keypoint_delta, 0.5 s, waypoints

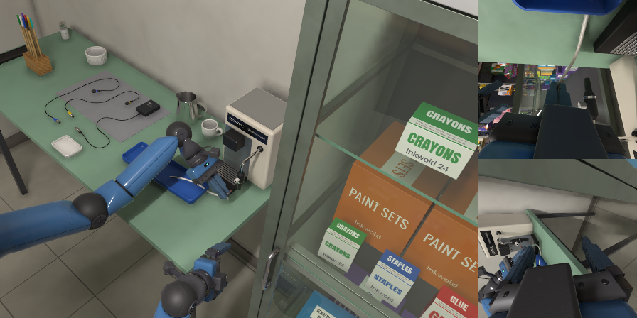R 23 970 581, 42 55 72, -4 80 -60, 94. L 18 957 817, 61 70 -37, 63 -15 76, 6. Camera 1047, 5 70 71, 100 -7 0

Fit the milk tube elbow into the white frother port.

R500500500 L502504524501489483511481489
